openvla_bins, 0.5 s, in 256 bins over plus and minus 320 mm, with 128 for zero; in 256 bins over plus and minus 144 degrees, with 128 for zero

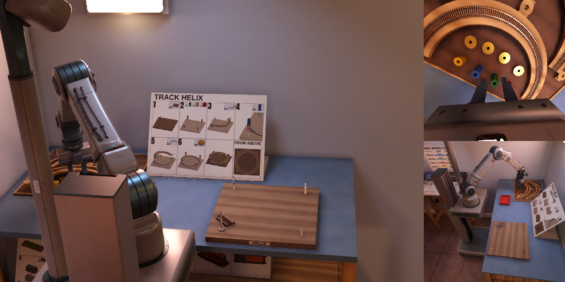R -457 130 2057, 5 90 43, 90 -23 36, 32. Base. Camera 1039, -5 -90 -44

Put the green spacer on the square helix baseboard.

128 131 129 128 128 128 0 128 128 128
